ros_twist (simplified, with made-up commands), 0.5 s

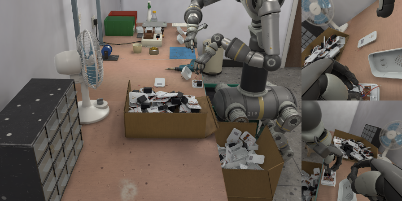R 443 68 885, -20 39 -90, 57 79 22, 0, tips 28 66 79, 24 92 102, 4 33 53, -8 32 50, -18 31 46. L 439 213 813, 7 4 -100, -86 -50 -7, 14, tips 13 -26 105, 20 -53 105, 5 -53 106, -9 -34 55, -19 -34 49. Camera 791 1845 1533, -4 -88 -48, -100 5 -1

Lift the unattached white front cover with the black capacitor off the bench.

right_twist: {linear: {x: 0.018, y: 0.011, z: 0.047}, angular: {x: 0.46, y: 0.48, z: -0.20}}
right_gripper: {position: 0.000}
right_thumb: {thumb_x: 0.000, thumb_y: 0.000, thumb_z: 0.000}
right_index: {index_x: 0.000, index_y: 0.000, index_z: 0.000}
right_middle: {middle_x: 0.000, middle_y: 0.000, middle_z: 0.000}
right_ring: {ring_x: 0.000, ring_y: 0.000, ring_z: 0.000}
right_little: {little_x: 0.000, little_y: 0.000, little_z: 0.000}
left_twist: {linear: {x: -0.005, y: -0.009, z: -0.048}, angular: {x: 0.00, y: 0.00, z: 0.13}}
left_gripper: {position: 0.014}
left_thumb: {thumb_x: 0.000, thumb_y: 0.000, thumb_z: 0.000}
left_index: {index_x: 0.000, index_y: 0.000, index_z: 0.000}
left_middle: {middle_x: 0.000, middle_y: 0.000, middle_z: 0.000}
left_ring: {ring_x: 0.000, ring_y: 0.000, ring_z: 0.000}
left_little: {little_x: 0.000, little_y: 0.000, little_z: 0.000}
